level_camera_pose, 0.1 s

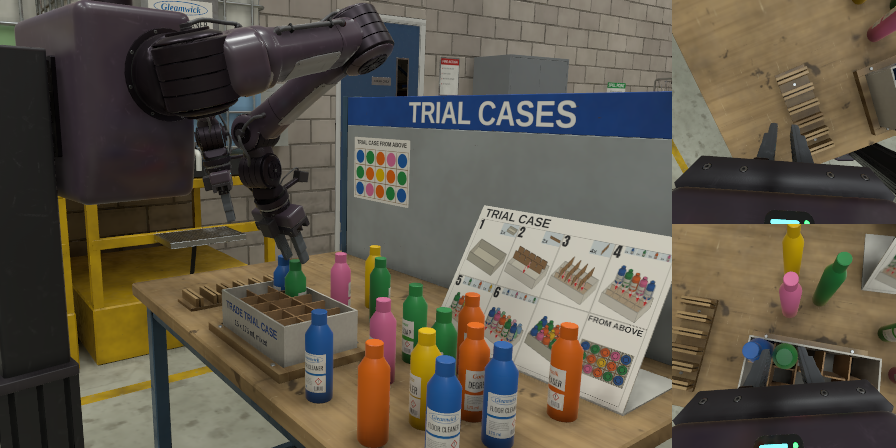R -84 304 1219, 30 89 34, 76 0 -65, 38. L -270 273 1506, 20 98 3, 14 0 -99, 18. Base. Camera 1290, 0 19 98, 100 -1 0
R479576555530589534576500435038 L433568626520598503514500401018 B500500500

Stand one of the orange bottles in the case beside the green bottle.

R485570550528590534578500437038 L432568626
